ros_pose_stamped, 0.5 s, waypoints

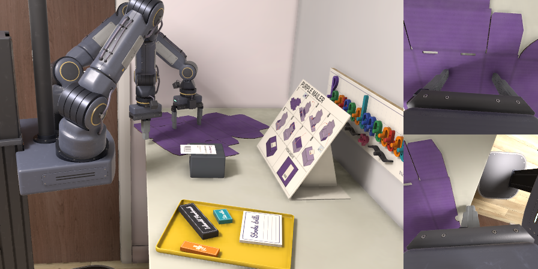R 321 65 886, 0 0 -100, -99 -15 0, 0. L 537 207 865, 0 0 -100, 99 14 0, 105. Base. Camera -141 -1544 1518, 37 86 -35, 93 -38 4
right_pose: {position: {x: 0.3206, y: 0.0651, z: 0.8859}, orientation: {x: 0.758, y: -0.652, z: 0.003, w: 0.001}}
right_gripper: {position: 0.0000}
left_pose: {position: {x: 0.5368, y: 0.2072, z: 0.8648}, orientation: {x: -0.654, y: -0.756, z: -0.001, w: 0.001}}
left_gripper: {position: 0.1045}
base: {forward: 0.0000, left: 0.0000, turn_left: 0.000}

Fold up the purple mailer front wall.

right_pose: {position: {x: 0.3417, y: 0.0619, z: 0.8698}, orientation: {x: 0.767, y: -0.642, z: -0.002, w: -0.004}}
left_pose: {position: {x: 0.5365, y: 0.2070, z: 0.8512}, orientation: {x: -0.652, y: -0.758, z: -0.001, w: 0.001}}
left_gripper: {position: 0.1046}
base: {forward: -0.0001, left: -0.0001, turn_left: 0.000}
